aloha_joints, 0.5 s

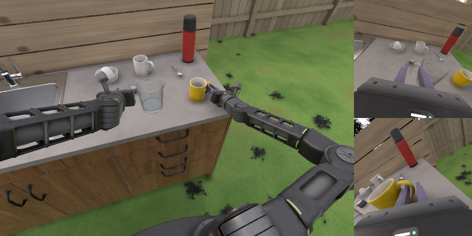R joints 84 64 74 108 1 -17 113, 691 -396 45, 97 7 -24, 0 -95 -30, 22. L joints 5 19 38 120 65 -37 103, 620 14 180, 87 -15 -46, -17 -99 0, 33. Torso joints 535. Camera 47 -25 631, 63 -20 -75, -30 -96 0
[0.095, 0.327, 0.658, 2.101, 1.134, -0.649, 1.798, 0.30, 1.470, 1.125, 1.298, 1.878, 0.016, -0.301, 1.964, 0.20, 0.535]

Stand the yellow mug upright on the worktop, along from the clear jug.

[0.095, 0.325, 0.658, 2.100, 1.137, -0.648, 1.795, 0.30, 1.554, 1.040, 1.317, 1.982, -0.009, -0.320, 2.016, 0.20, 0.534]
